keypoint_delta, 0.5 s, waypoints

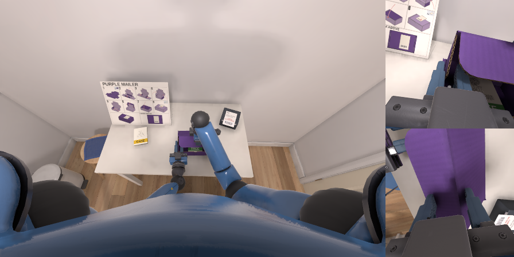R 30 727 359, 0 99 11, 0 -11 99, 53. L -79 786 356, -2 9 100, 100 -1 3, 20. Base. Camera 1699, 0 86 50, 100 0 0

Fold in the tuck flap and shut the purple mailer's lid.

R500501500501499506501500497 L485477461503545491503537493
